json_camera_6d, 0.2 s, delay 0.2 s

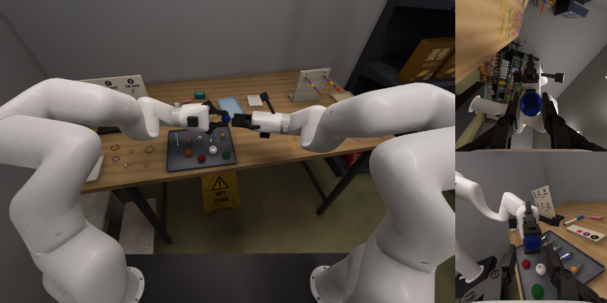R 42 -116 722, -99 -11 14, 17 -47 87, 47. L -22 -124 730, 100 4 -2, 2 -88 -48, 33. Camera 644, 0 -66 -75
{"right": {"position": [0.042, -0.116, 0.722], "rotation": [0.028, -0.878, -0.477, 0.169, -0.466, 0.868], "gripper": 0.047}, "left": {"position": [-0.022, -0.124, 0.730], "rotation": [0.032, -0.479, 0.877, 0.024, -0.877, -0.480], "gripper": 0.033}}

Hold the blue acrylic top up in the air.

{"right": {"position": [0.027, -0.118, 0.724], "rotation": [0.029, -0.878, -0.477, 0.169, -0.466, 0.868], "gripper": 0.047}, "left": {"position": [-0.022, -0.123, 0.730], "rotation": [0.031, -0.478, 0.878, 0.025, -0.878, -0.479], "gripper": 0.000}}
